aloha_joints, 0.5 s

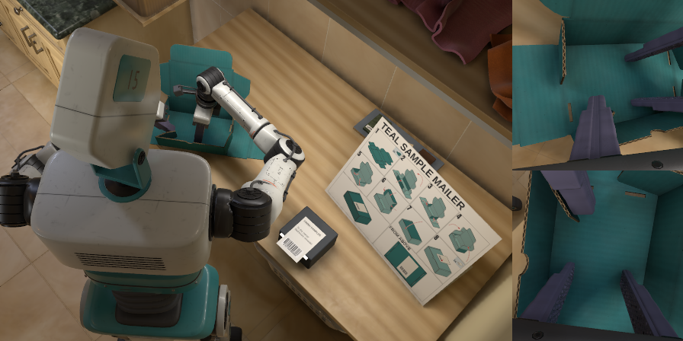R joints 52 17 -58 78 57 -90 -36, 513 -65 17, 2 17 -98, 99 -11 0, 63. L joints 36 20 -45 99 45 -83 47, 493 24 44, 24 -39 -89, -10 -92 38, 0. Torso joints 395. Base. Camera -417 -262 1430, 49 1 -87, 6 -100 2
[0.630, 0.352, -0.794, 1.732, 0.786, -1.442, 0.814, 0.00, 0.910, 0.305, -1.010, 1.357, 0.989, -1.563, -0.628, 0.50, 0.395, 0.000, 0.000, 0.000]

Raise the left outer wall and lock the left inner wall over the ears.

[0.703, 0.423, -0.703, 1.756, 0.909, -1.535, 0.768, 0.00, 0.901, 0.304, -1.014, 1.345, 0.985, -1.549, -0.637, 0.50, 0.394, 0.000, 0.000, 0.000]
